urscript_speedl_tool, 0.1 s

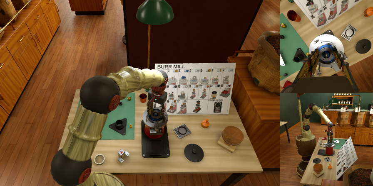R 82 884 636, 0 100 0, 87 0 -49, 57. Base. Camera 1084, -1 75 67, 100 1 0

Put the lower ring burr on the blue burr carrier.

speedl(in_tool([0.002, 0.004, -0.002, 0.00, 0.00, 0.00]), a=5)
rq_move(126)
set_base([0.000, 0.000, 0.00])
